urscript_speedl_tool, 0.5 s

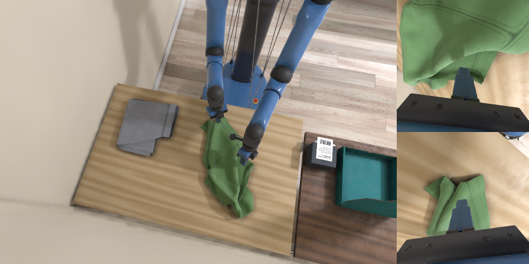R 79 1208 488, 10 98 -17, 90 -2 44, 0. L 199 1208 263, -9 93 -37, 69 32 64, 0. Base. Camera 1280, -2 94 33, 100 2 0

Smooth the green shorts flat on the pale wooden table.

speedl(in_tool([0.009, 0.031, 0.057, 0.06, 0.23, -0.12]), a=5) # right
rq_move(255) # right
speedl(in_tool([-0.007, 0.025, 0.051, -0.07, 0.03, 0.00]), a=5) # left
rq_move(255) # left
set_base([0.000, 0.000, 0.000])
